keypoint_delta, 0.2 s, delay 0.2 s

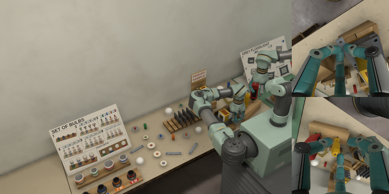R 553 1098 1295, 0 100 0, -90 0 -44, 38, tips 0 -27 146, 23 13 146, -23 14 146. L 419 1252 1229, 0 100 0, -90 0 -44, 3, tips 0 16 145, 5 -4 144, -4 -4 145. Base. Camera 1344, -7 63 77, 99 12 0

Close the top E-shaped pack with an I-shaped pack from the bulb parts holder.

R500500500495500498503500502t500500500i500500500m500500500 L500501500474499488525499513t500511502i518490503m481490502 B500500500
